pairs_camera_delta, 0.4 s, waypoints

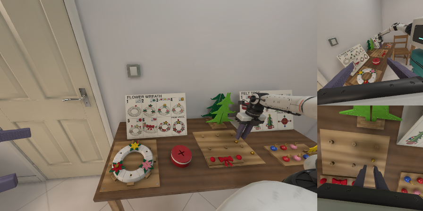R 500 191 681, 0 86 50, 100 -2 3, 28. L -294 99 230, 76 -5 65, 60 42 -68, 128. Base. Head -36 30. Camera 1365, 0 -87 -50

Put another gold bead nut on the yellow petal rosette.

R: position x=+11 y=+19 z=+35 rotation rx=+0.0 ry=+0.1 rz=-0.2 | L: position x=+0 y=+0 z=+0 | base forward=+0 left=+0 turn_left=+0.0 | head pan=+0.1 tilt=+0.1
